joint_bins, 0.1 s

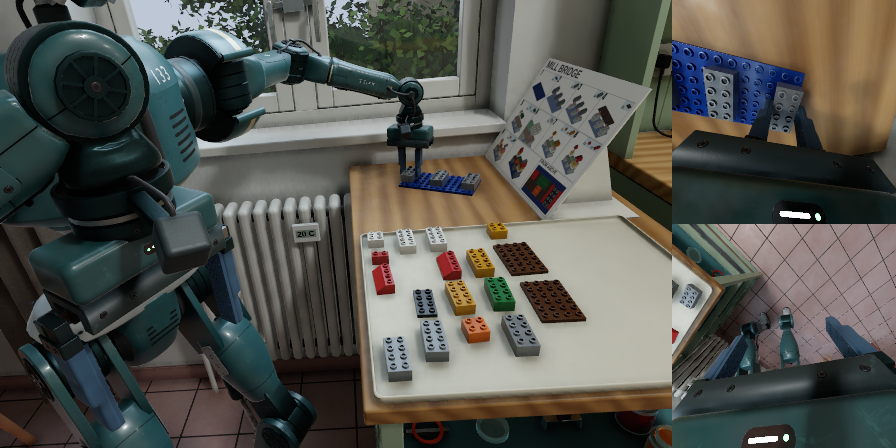R joints 78 44 -57 119 -86 116 -106, 376 -179 1075, 0 0 -100, 0 -100 0, 110. L joints 93 109 -112 78 -87 71 -118, 198 692 878, 1 0 -100, -100 -6 -1, 30. Torso joints 417. Base. Camera 636 -314 1315, -50 73 -47, 84 53 -9

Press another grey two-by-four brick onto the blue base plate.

128 127 128 127 128 128 128 255 128 125 123 123 132 124 125 1 128 128 128 128
